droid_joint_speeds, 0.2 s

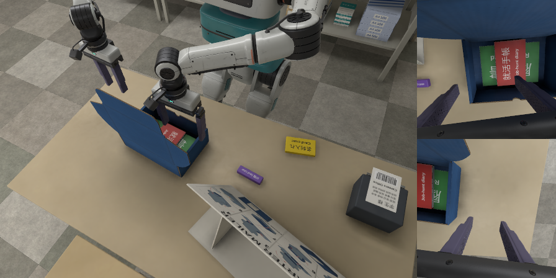R joints 102 42 -102 93 -81 86 -132, 501 -221 138, 1 0 -100, 2 -100 0, 60. L joints 103 19 -108 80 -76 79 -117, 517 81 118, 1 0 -100, 9 -100 0, 124. Torso joints 342. Base. Camera 874 469 823, -43 -35 -83, -56 83 -6

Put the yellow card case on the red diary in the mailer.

[0.00, 0.00, 0.00, 0.01, 0.00, 0.00, 0.00, 0.53, 0.15, 0.69, -0.05, 0.88, -0.11, -0.07, 0.33, 0.03, 0.001, 0.000, 0.000, 0.00]
